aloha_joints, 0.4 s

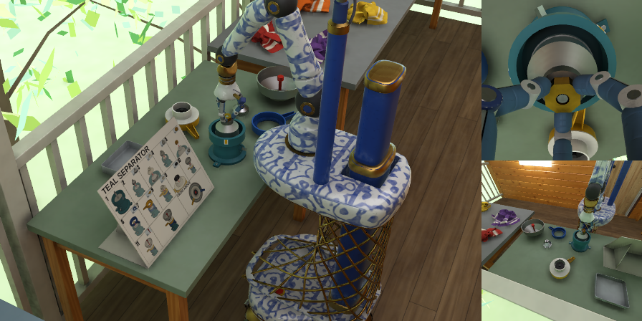R joints -9 15 -11 132 6 33 -44, 388 -3 914, 0 0 -100, 79 62 0, 26, tips 0 -20 145, 19 9 145, -19 12 145. Torso joints 542. Base. Camera -616 1555 2242, 40 -66 -64, -85 -52 1
[-0.158, 0.268, -0.189, 2.307, 0.097, 0.574, -0.769, 0.18, 0.000, -0.020, 0.145, 0.019, 0.009, 0.145, -0.019, 0.012, 0.145, 0.542, 0.000, 0.000, 0.000]

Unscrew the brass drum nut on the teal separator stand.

[0.023, 0.268, 0.000, 2.302, 0.000, 0.576, -1.566, 0.18, 0.000, 0.015, 0.122, -0.022, -0.011, 0.111, 0.019, -0.014, 0.110, 0.542, 0.000, 0.000, 0.000]
